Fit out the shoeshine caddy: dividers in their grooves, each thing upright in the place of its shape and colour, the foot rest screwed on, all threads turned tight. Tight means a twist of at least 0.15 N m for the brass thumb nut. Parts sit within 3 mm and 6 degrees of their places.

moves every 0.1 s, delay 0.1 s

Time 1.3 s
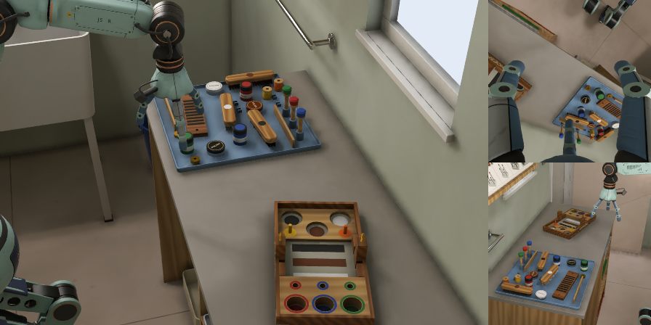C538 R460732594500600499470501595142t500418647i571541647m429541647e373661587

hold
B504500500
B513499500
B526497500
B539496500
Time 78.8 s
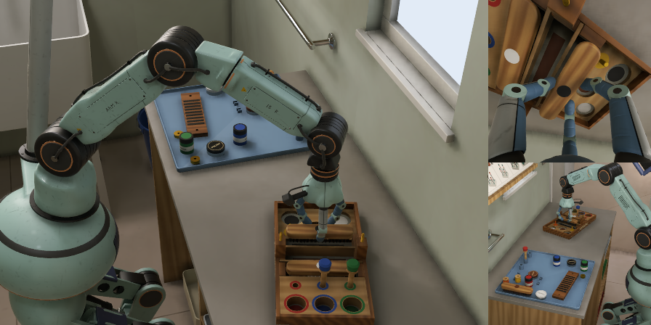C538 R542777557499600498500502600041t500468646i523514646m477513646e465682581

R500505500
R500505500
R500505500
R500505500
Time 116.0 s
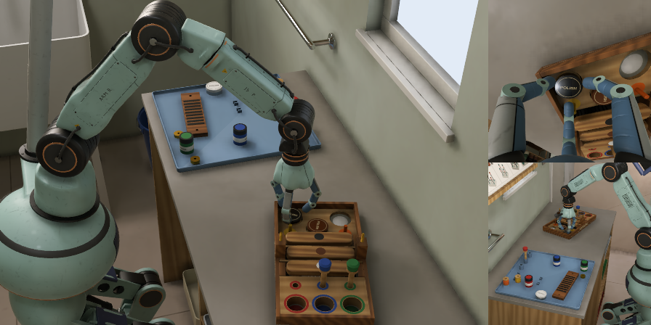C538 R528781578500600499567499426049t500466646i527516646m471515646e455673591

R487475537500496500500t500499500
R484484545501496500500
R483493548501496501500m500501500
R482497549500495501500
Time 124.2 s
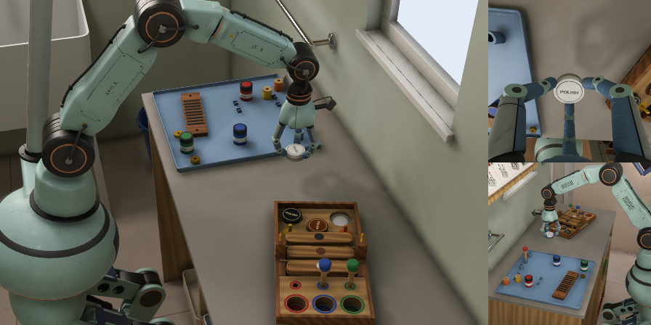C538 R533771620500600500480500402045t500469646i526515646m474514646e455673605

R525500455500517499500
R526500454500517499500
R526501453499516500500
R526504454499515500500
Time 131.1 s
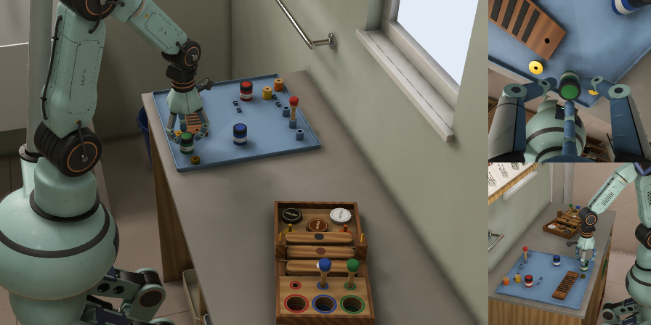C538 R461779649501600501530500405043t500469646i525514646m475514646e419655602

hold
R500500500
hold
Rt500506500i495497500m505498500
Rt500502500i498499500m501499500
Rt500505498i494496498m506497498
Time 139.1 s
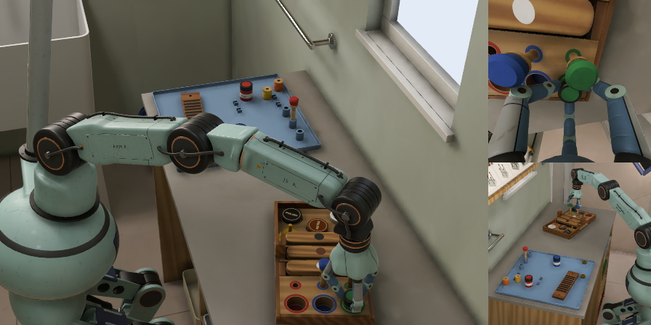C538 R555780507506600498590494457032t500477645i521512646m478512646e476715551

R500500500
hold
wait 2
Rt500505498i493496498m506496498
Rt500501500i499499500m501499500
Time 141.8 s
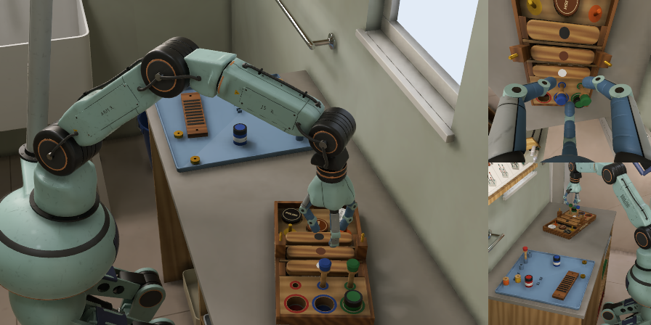C538 R544759536505600498590494457047t500468646i527515647m473516646e462681573

R480502551
R481502551
R480502551
R480502550
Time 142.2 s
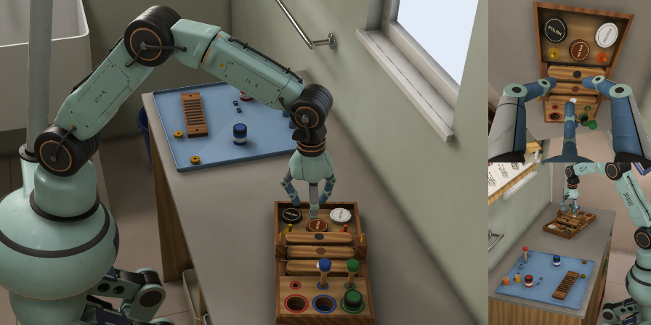C538 R535760559504600498590495457047t500468646i527515647m473516646e453671585

R480502551
R481502551501500502500
R481502551
R481502550
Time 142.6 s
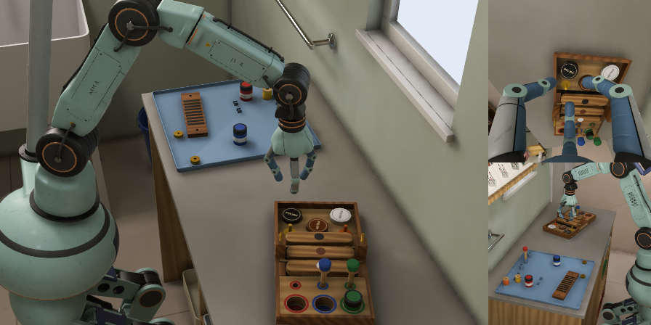C538 R526761581504600498590496457047t500468646i527515647m473516646e444665594

R480502550501499501500
R480502550
R481502550
R481502550
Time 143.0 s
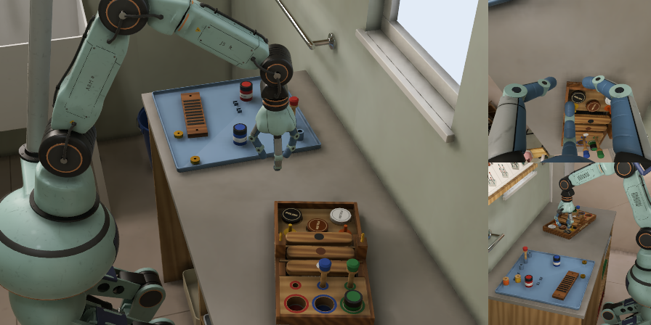C538 R517762604503600498590497458047t500468646i527515647m473516646e437661599

R481503551501500501500
R481502551
R481502550
R481502550501500501500
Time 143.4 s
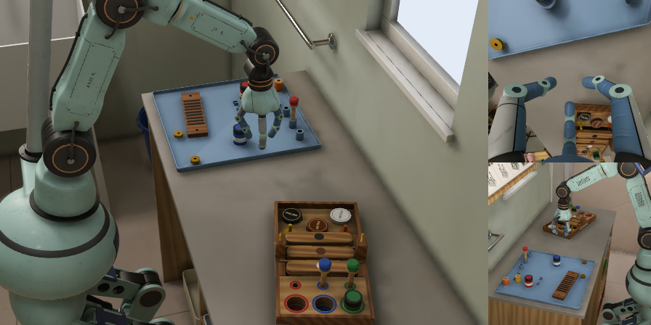C538 R509763626502600498590497457047t500468646i527515647m473516646e433660604

R481504551
R482507550501499501500
R484513544
R487519535501500501500
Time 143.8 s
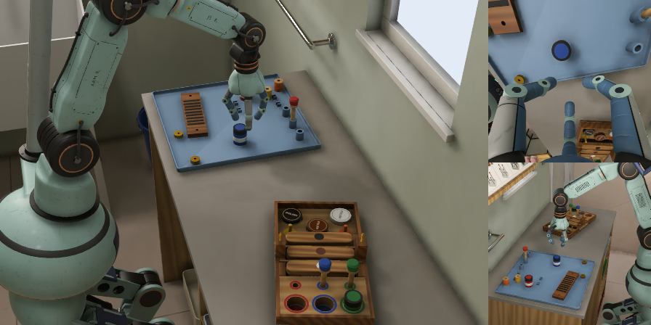C538 R500764648502600498591498458047t500468646i527515647m473516646e433661609

R492519521
R497516509
R499510502
hold
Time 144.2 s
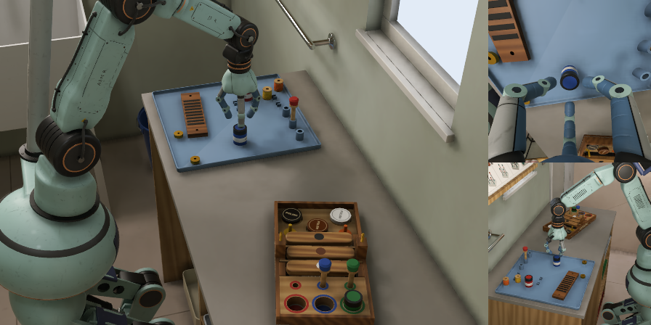C538 R497772659501600499591499458047t500468646i527515647m473516646e437664614

hold
hold
hold
R501505500
R502510500501499500500
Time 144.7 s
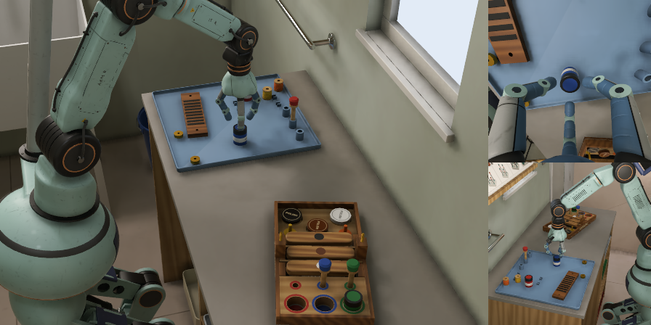C538 R496773659501600499591499458047t500468646i527515647m473516646e437664614

R501513500
R500512499
R500509500
R500506500
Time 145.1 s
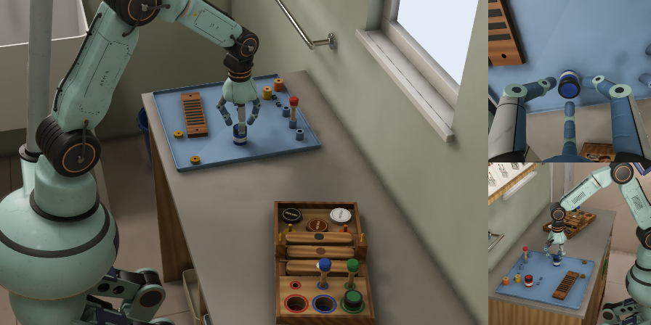C538 R497778659501600500591499459047t500468646i527515647m473516646e439665615

R500503500
hold
hold
Rt500511500i491495500m509495500
Rt500503499i496498499m503498499
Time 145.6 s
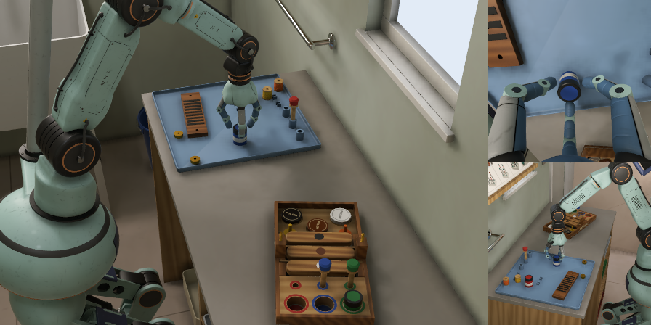C538 R497780659501600500591499459047t500468646i527515647m473516646e440666616

Rt500503500i496498500m503498500
Rt500501500
Rt500506499i493496498m506496498
Rt500510497i488493495m511493496
Rt500511496i486492493m514492494
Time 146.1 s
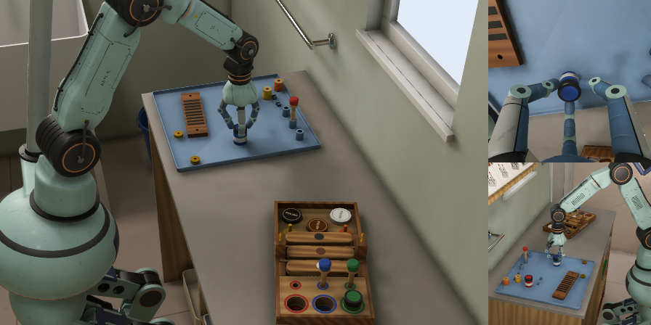C538 R497780659501600500591499459035t500475646i522513647m477513646e440666616

Ri487493494
R500496500
R500488500
R502478494
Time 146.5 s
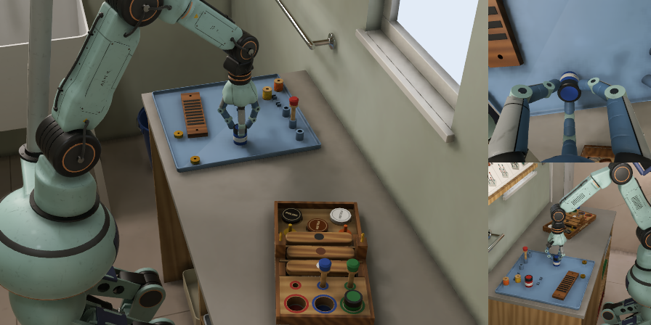C538 R497779659501600500591499459033t500476646i520512646m478512646e439666616

R505469483
R508467471500501501500
R511474460500502501500
R514482452499502500500
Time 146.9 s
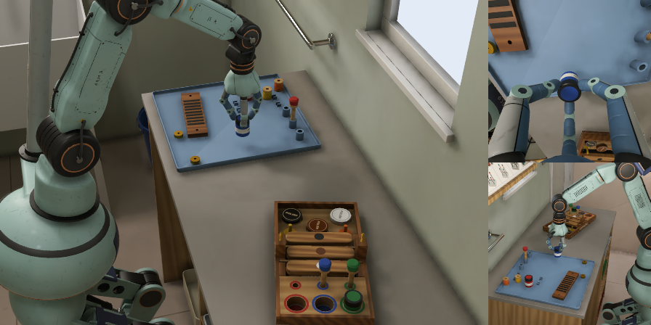C538 R499767652501600500591500458033t500476646i520512646m478512646e434662610

R515488449499502500500
R515492448
R515494447499502500500
R515495447
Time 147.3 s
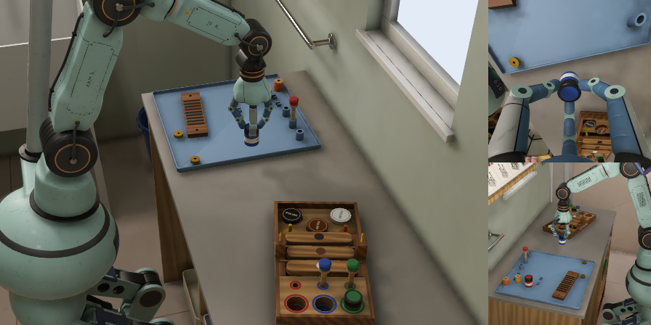C538 R505761630500600500590500456033t500476646i520512646m478512646e431659604

R515495448499502500500
R516495448499502500500
R516495448499502500500
R515495448499502500500
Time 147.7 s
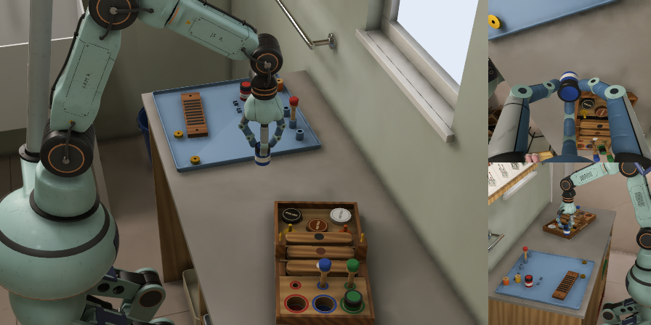C538 R512758607500600500588500453033t500476646i520512646m478512646e433660599

R516495448499502500500
R516495447499502500500
R516495448499503500500
R516494448
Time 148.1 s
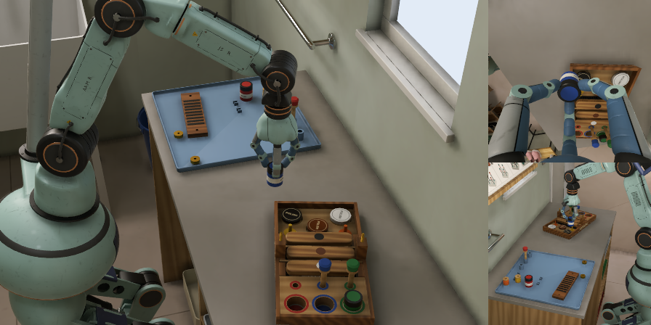C538 R519756583499600500587501451033t500476646i520512646m478512646e438662594

R516495448499502499500
R515495447499502500500
R515495448499502500500
R516495448499502500500
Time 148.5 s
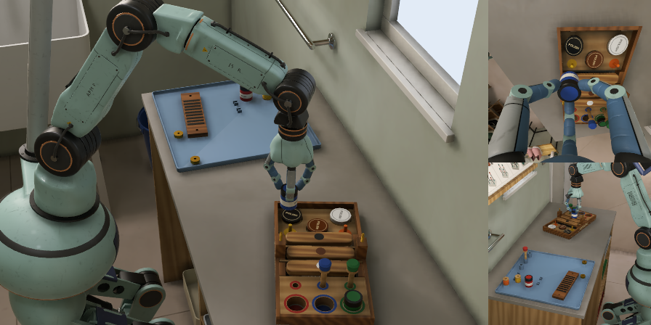C538 R526754560499600500585501447033t500476646i520512646m478512646e446666587

R516494447499502499500
R516495447499502499500t500510496i489493495m514494494
R516495447499502500500
R516497448499502500500
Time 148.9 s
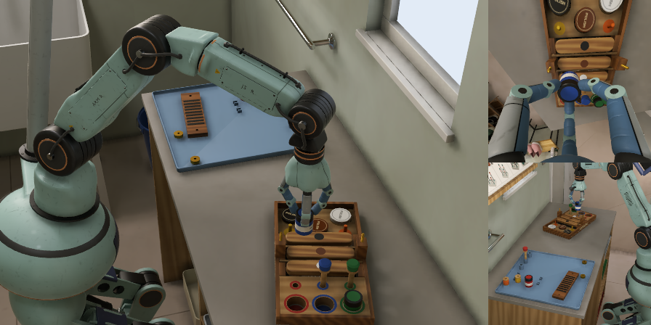C538 R532751537500600500583500445033t500476646i520512646m478512646e455675575

R515500448
R514510451499501500500
R513524458
R509534471499501499500
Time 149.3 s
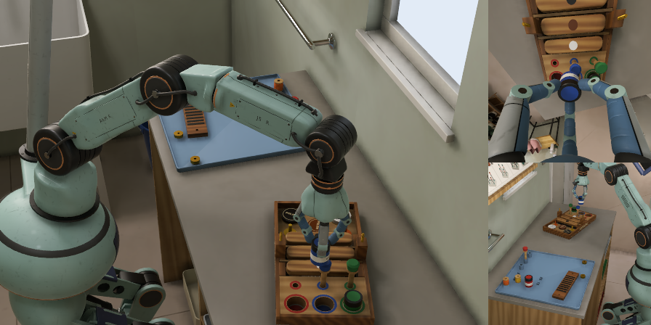C538 R539752514499600500582501443032t500476646i521512646m479513646e465690560

R504539488
R500535498
R500525501
R500513501500500500500
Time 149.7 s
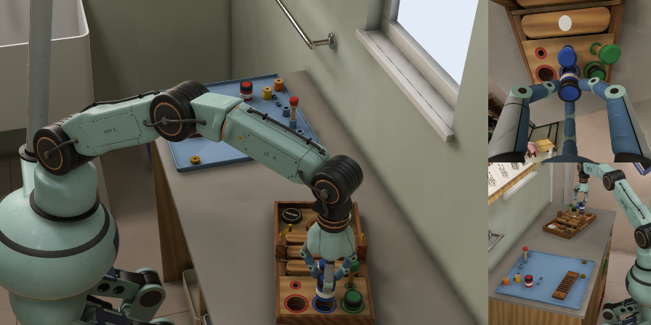C538 R541768507499600499582500442032t500476646i521512646m479513646e468698555

R500505501
hold
hold
hold
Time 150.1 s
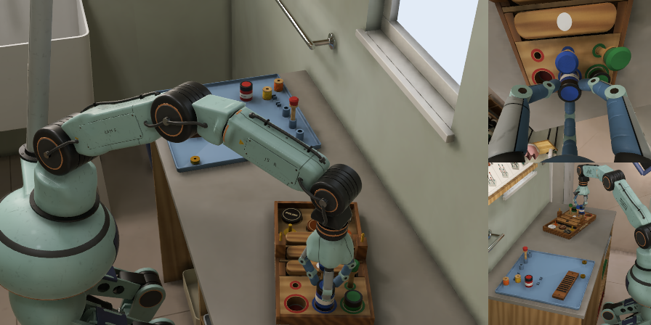C538 R541771507499600499582500442032t500476646i521512646m479513646e469699555

hold
R500500500
R500502500501500499500i487494495m512492495
R500503500
R500502500
R500503501
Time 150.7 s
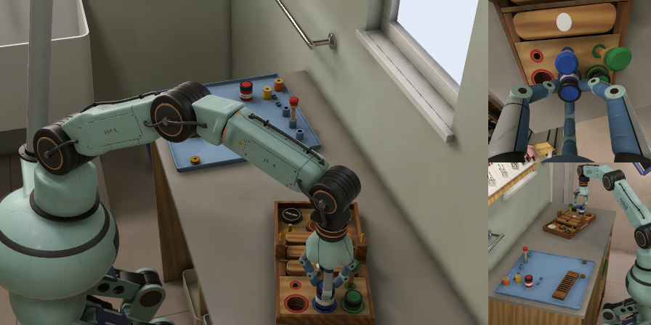C538 R541772507500600500582500442033t500476646i521512646m478512646e469698554

R500503500
R500504500
R500505500i488493495m514493494
R500505500
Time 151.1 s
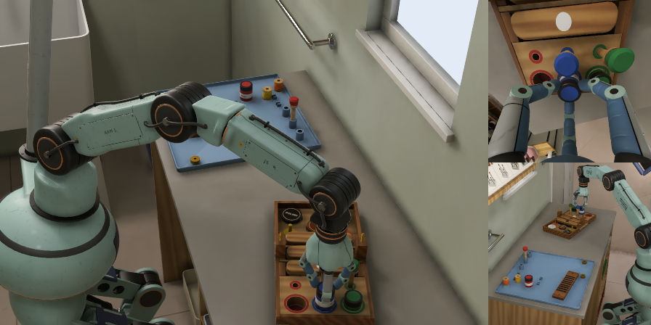C538 R541774507500600500582500442033t500476646i520512646m478512646e469699554

R500505500
R500505500
R500505500
R500505500
